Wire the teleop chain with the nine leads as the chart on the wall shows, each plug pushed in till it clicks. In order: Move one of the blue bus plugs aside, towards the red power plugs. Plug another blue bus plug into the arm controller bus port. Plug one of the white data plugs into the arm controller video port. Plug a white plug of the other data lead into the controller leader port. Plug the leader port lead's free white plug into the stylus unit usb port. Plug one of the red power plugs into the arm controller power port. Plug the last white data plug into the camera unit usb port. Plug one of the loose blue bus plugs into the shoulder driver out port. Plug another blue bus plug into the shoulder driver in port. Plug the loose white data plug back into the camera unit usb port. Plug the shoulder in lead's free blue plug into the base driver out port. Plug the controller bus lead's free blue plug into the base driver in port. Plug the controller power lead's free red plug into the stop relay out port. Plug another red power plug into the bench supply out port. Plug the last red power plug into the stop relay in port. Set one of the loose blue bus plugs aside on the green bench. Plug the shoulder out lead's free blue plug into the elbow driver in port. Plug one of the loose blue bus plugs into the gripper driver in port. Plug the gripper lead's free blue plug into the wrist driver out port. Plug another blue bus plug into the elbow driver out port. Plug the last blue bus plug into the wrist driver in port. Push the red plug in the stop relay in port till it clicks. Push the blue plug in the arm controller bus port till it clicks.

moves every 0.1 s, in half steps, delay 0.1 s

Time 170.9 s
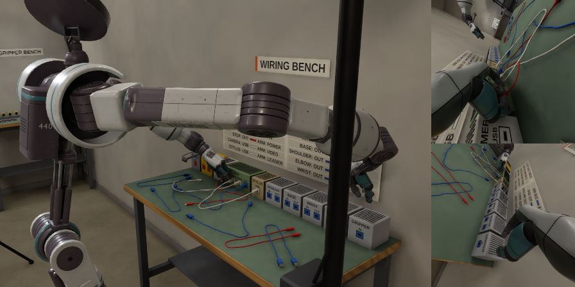C516 R619634564535592515463500593014t521534653i523583655m508554593e525544477 L509675720554583514448520583000t530457635i531431636m509444579e377569723

L499500498500500500500t498485491
hold
L501498497
hold
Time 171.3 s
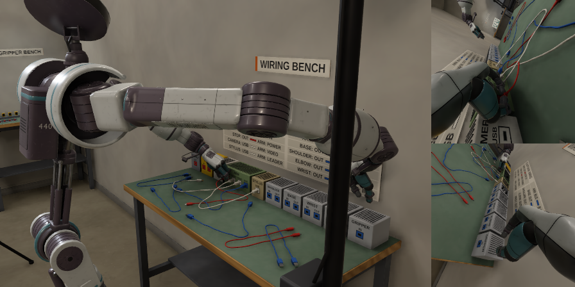C516 R619634564535592515463500593014t521534653i523583655m508554593e525544477 L509676720554583514448520583000t529457634i531431636m509444579e377569723

L500500500500500500500
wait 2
Lt500485492
hold
L501498497t500493497i499507496
L499494496502502499500t500501500i500501500
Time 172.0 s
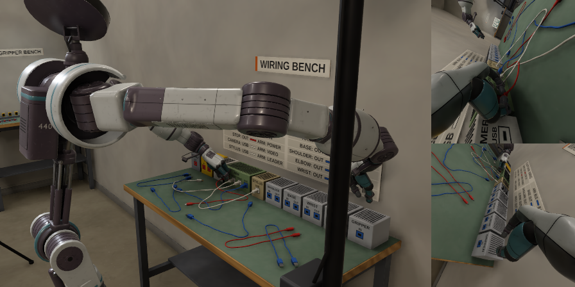C516 R619634564535592515463500593014t521534653i523583655m508554593e525544477 L509676720554583514448521583000t529457634i531431636m509444579e377570723

L499494496i500499500
Lt500501500
Li500498500
L500498500t500501500i500498500m500500501
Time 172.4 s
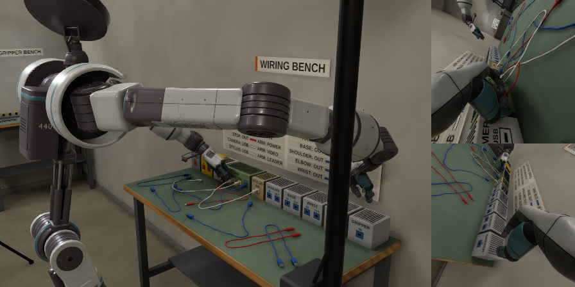C516 R619634564535592515463500593014t521534653i523583655m508554593e525544477 L509675719555583514448520583001t529459635i531430636m509444579e377569723

Lt499505499i500494500m500501502
Lt497510500i498491499m500501507
Lt496508499i497490500m500502509
Lt497504499i496493499m500501509
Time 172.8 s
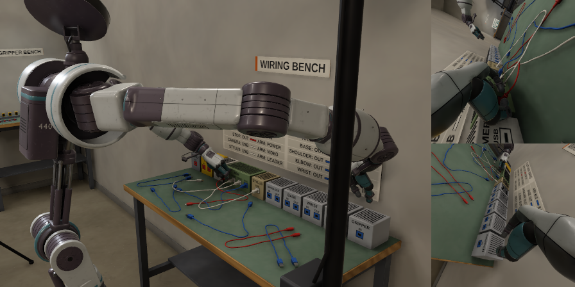C516 R619634564535592515463500593014t521534653i523583655m508554593e525544477 L509675719555583514448520583011t527465634i530422635m509445584e377569723

Lt498500499i497497500m500500506
Li498499500m500499504
Lt499499500
Li499500500
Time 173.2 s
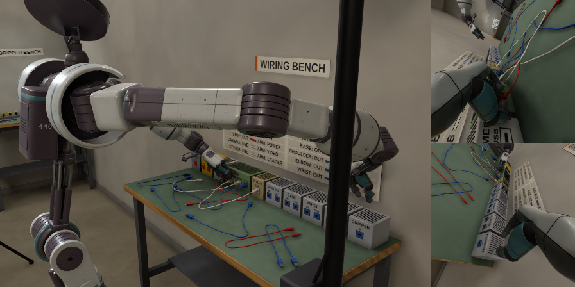C516 R619634564535592515463500593014t521534653i523583655m508554593e525544477 L509675719555583514448520583015t525467633i526417635m509445592e377569723

L494492494m500500501
L484480484500502500500
L468466478500504500500
L455460477501506502500
L444462492504514502500
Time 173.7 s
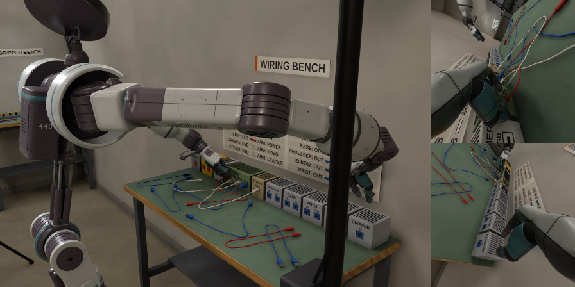C516 R619634564535592515463500593014t521534653i523583655m508554593e525544477 L506671717555583513449520584015t524466633i526417635m509445593e373566725

L440468512507526503500
L434480535508538504500
L434488552509546503500
L434498559512550504500
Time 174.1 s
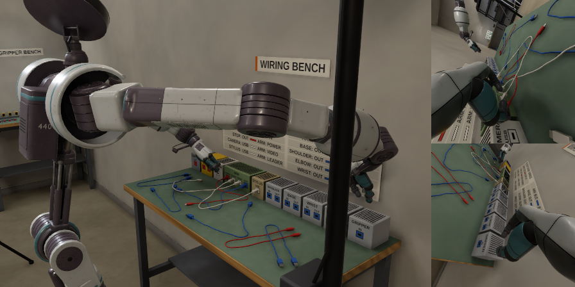C516 R619634564536592515463500593014t521534653i523583655m508554593e525544477 L493664718556583508463515592015t524466633i526417635m509445593e366558727

L434502559514550503500
L438506554513546501500e513494498
L445508547510540500500
L461508536507530500500
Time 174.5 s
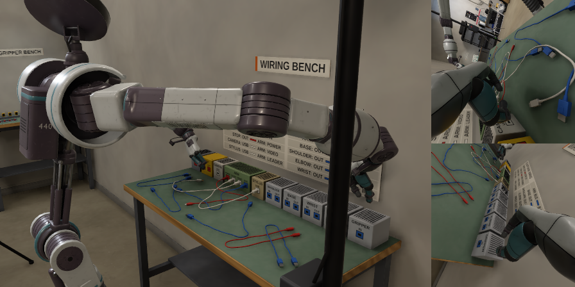C516 R619634564536592515463500593014t521534653i523583655m508554593e525544477 L480664728556583497496507600015t524466633i526417635m509445593e365556727

L475508524506520501500
L486506515504512502500
L494502506503506501500
hold
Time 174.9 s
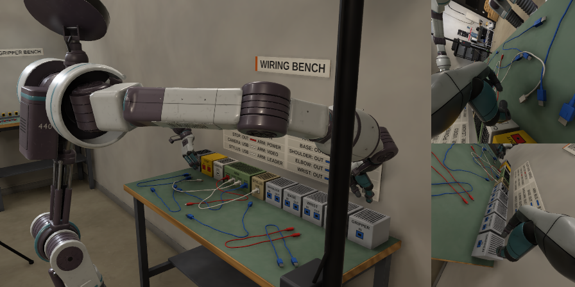C516 R619634564535592515463500593014t521534653i523583655m508554593e525544477 L474666734556583491512502599015t524466633i526417635m509445593e367557727

hold
L500502500
L503520501500502500500
L503540501501506502500
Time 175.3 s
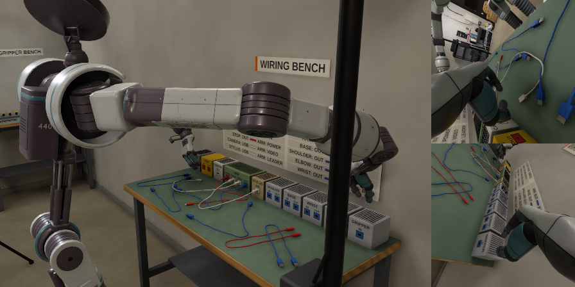C516 R619634564536592515463500593014t521534653i523583655m508554593e525544477 L473666734556583491513502599015t524466633i526417635m509445593e367557726

L504552499501506502500
L506550501500504500500
L503544501500502500500
L498536501
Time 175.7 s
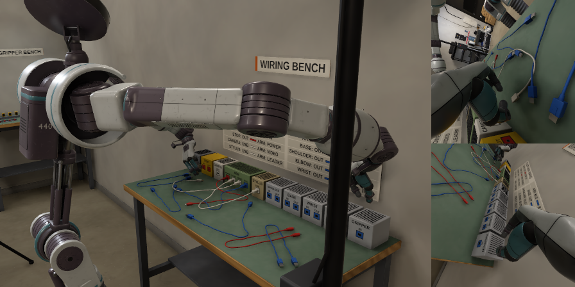C516 R619634564535592515463500593014t521534653i523583655m508554593e525544477 L474675734555583489516502599015t524466633i526417635m509445593e372563725

L500518500
hold
hold
hold
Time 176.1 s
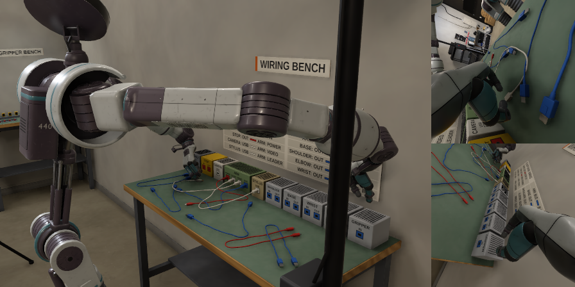C516 R619634564536592515463500593014t521534653i523583655m508554593e525544477 L474680734555583489517502599015t524466633i526417635m509445593e374567724

L500502500t500499500i500502500
L498508501500496500500i500501500
L498516501500494500500t500497499i500503499m500500499
L497518499500494500500t500498500i500502500m499500500
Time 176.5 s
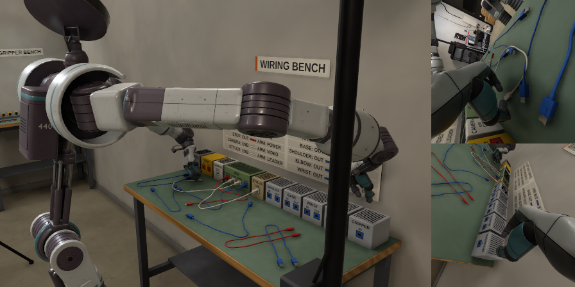C516 R619634564535592515463500593014t521534653i523583655m508554593e525544477 L474681734555583490515502599013t524466633i526418635m509445593e374567724

L498516501t500499500i500502500
L498514501t500498499i501503499m500500498
L500514500t500499500i500501500m501500500
L500510500t500499500i500502500
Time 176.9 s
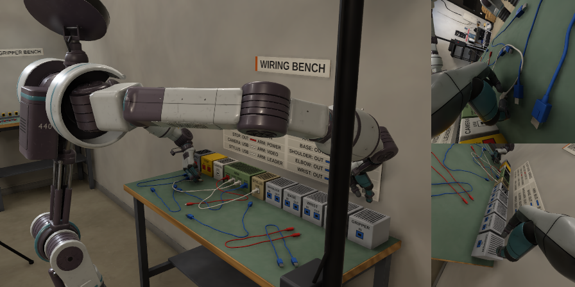C516 R619634564536592515463500593014t521534653i523583655m508554593e525544477 L474684734555583491513502599009t525463633i526421635m508445591e374569724

Li500499501
hold
L500502500i500498500
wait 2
L500502500
Lt499501501i499499501
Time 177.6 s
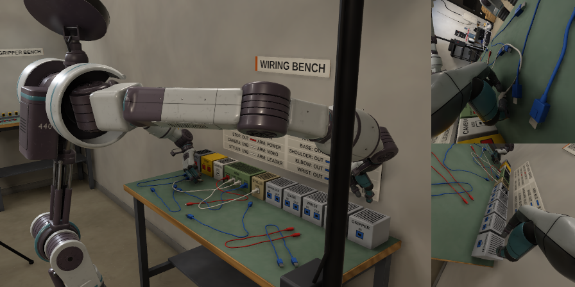C516 R619634564535592515463500593014t521534653i523583655m508554593e525544477 L474685734555583491513502599009t524463633i526421635m509446592e374570724

Lt500499501i500500501
Lt500496501i500504501
hold
Lt500496500i500505500
Lt500497500i501505500
Lt500502499i501505500
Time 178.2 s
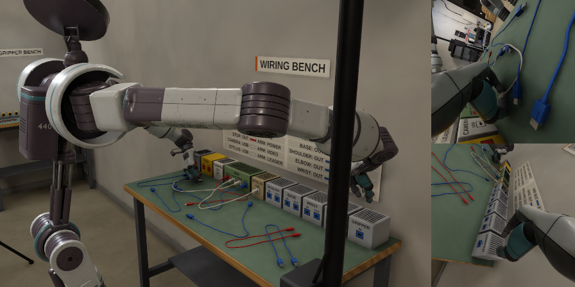C516 R619634564536592515463500593014t521534653i523583655m508554593e525544477 L474684734555583491513502599003t524459634i526424635m509446592e374570724

Lt500500498i500502499
Lt501494497i501506497m500500497
Lt502488495i502509495m500501496
Li502509495
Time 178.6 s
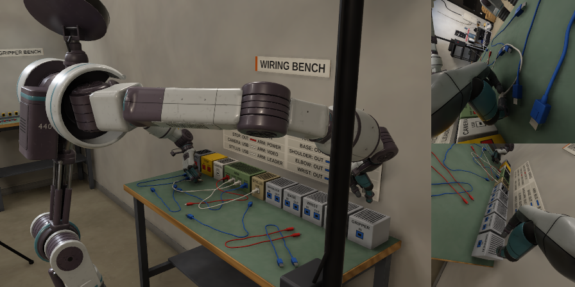C516 R619634564535592515463500593014t521534653i523583655m508554593e525544477 L474685734555583491513502599002t524458632i527426635m509445591e374570724

Lt501489495i502511495m500500496
Lt501489496m500500496
Lm500500496
Lm500500496
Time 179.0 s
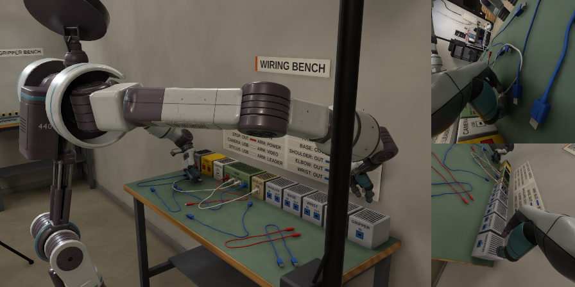C516 R619634564536592515463500593014t521534653i523583655m508554593e525544477 L474684734555583491513502599001t524457632i527426635m509446586e374570724

hold
Lm500500496
hold
hold
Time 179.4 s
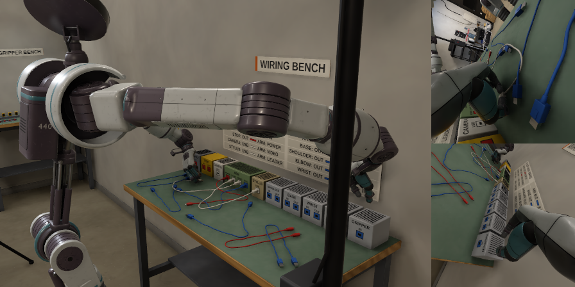C516 R619634564536592515463500593014t521534653i523583655m508554593e525544477 L474684734555583491513502599001t524457633i527426635m509446581e374570724

L501502502m500498498
L501498502
L501492502
L501484502t501491496i502510495
L500476500t500495498i501507497
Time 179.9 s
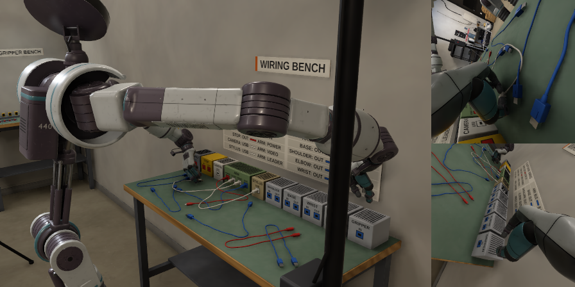C516 R619634564535592515463500593014t521534653i523583655m508554593e525544477 L474684734555583491513502599002t524457633i527426635m509444579e374570724

L499472498t501497499i501505498
L499472498
L500478500
L501484502t500496498
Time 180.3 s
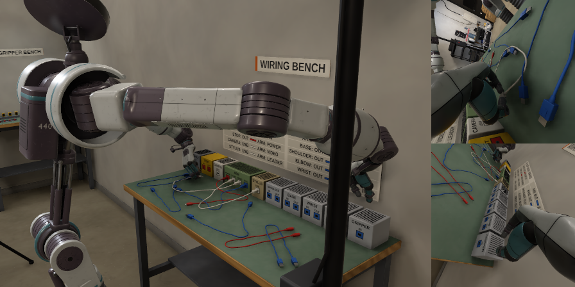C516 R619634564536592515463500593014t521534653i523583655m508554593e525544477 L474679734555583491513502599002t525458633i527426635m509444579e372566725

L500492500
hold
hold
hold
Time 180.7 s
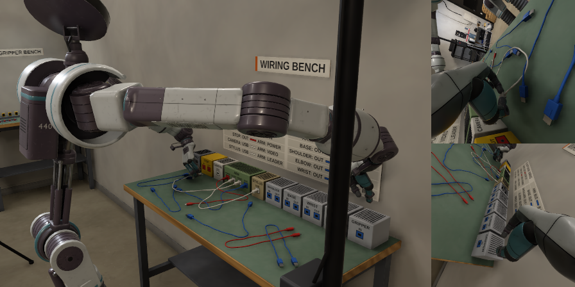C516 R619634564536592515463500593014t521534653i523583655m508554593e525544477 L474676734555583491513502599002t524458633i527426635m509444579e371565725

hold
hold
L492484491500496500500
L479466480500492500500
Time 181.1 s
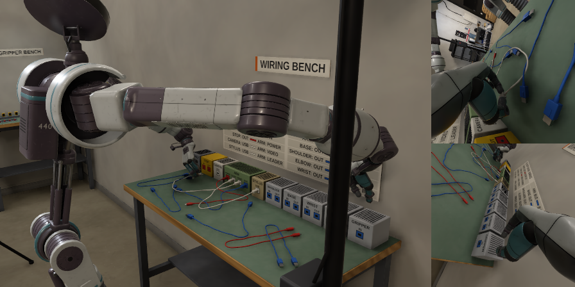C516 R619634564536592515463500593014t521534653i523583655m508554593e525544477 L474676734555583491513502599002t524458633i527426635m509444579e371565725

L463456467500476500500i501506497
L457460454497462499500i501505497
L479470459496448498500t501495498i501506496e409464508
L518476473496440498500t501493497i501507496
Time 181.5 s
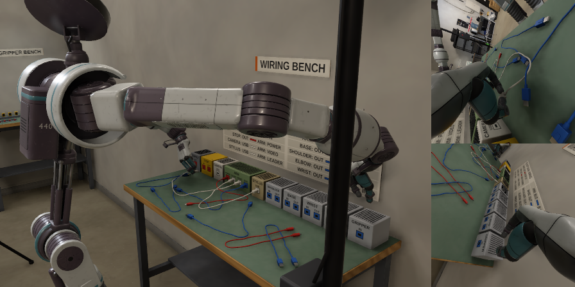C516 R619634564535592515463500593014t521534653i523583655m508554593e525544477 L468669729556583500497502600002t524458633i527426635m509444579e355557728

L559484491496438498500t501492497i501508496
L582492503497440499500t501491496i502509495
L584498513497448499500t501490496i502511495
L574500517498458497500t501489495i502511494
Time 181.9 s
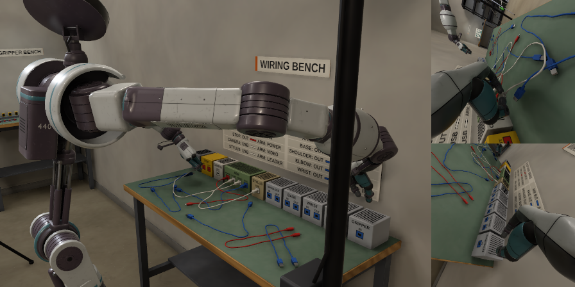C516 R619634564536592515463500593014t521534653i523583655m508554593e525544477 L477666727552583521457504590002t525458633i527426635m509444579e351553728

L553504522499472496500t501489496i502512494
L537506519501484497500
L519502514
L509502503t501490496i502510494
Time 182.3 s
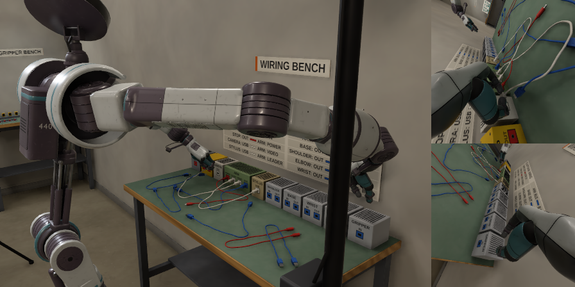C516 R619634564535592515463500593014t521534653i523583655m508554593e525544477 L488666731547583531438505579002t524458633i527427635m509444579e359554728

Lt501494498i501507496
Lt501496499i501506497
hold
hold
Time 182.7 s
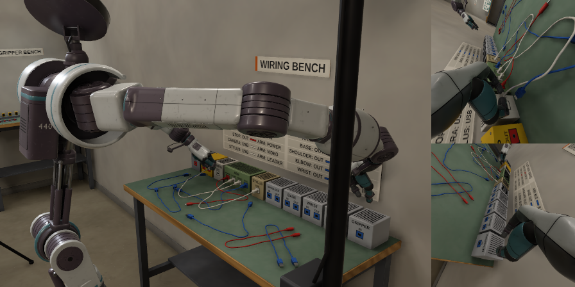C516 R619634564535592515463500593014t521534653i523583655m508554593e525544477 L489667732547582532438505578002t525458633i527427635m509444579e360554727

hold
hold
L504514502501496502500
L507526503501494504500
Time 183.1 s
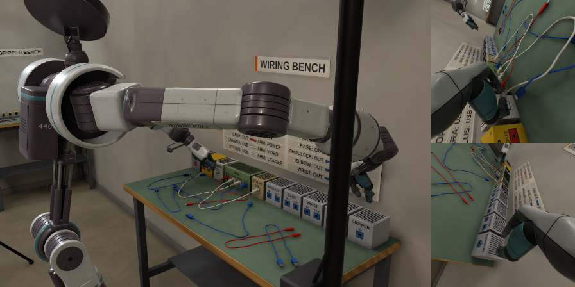C516 R619634564536592515463500593014t521534653i523583655m508554593e525544477 L489667732547582532438506578003t525458633i527427635m509444579e360554727

L511534502501496504500
L513530505501496504500
L512524507
L510514508
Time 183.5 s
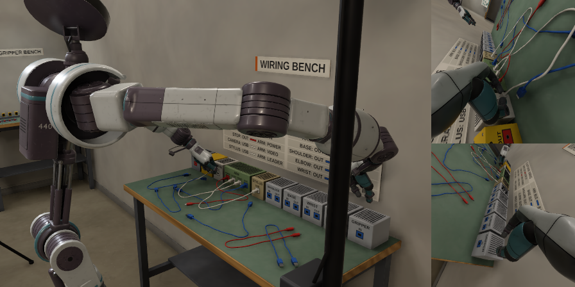C516 R619634564536592515463500593014t521534653i523583655m508554593e525544477 L491673732544584533435503576003t525458633i527427635m509444579e365557727

L508508504
L504502502
hold
hold
